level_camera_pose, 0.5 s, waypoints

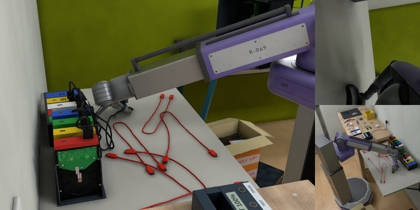R -104 588 1203, 56 71 42, -45 -17 88, 5, tips 14 30 122, 15 65 122, 6 36 87, -9 31 78, -18 32 71. Base. Camera 604, 1 43 90, 100 -2 0
R474647551556571542455483588005t500500500i500500500m500500500r500500500l500500500 B500500500

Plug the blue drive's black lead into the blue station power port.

R474648551560572535455494589006t501501500i500501500l500500501
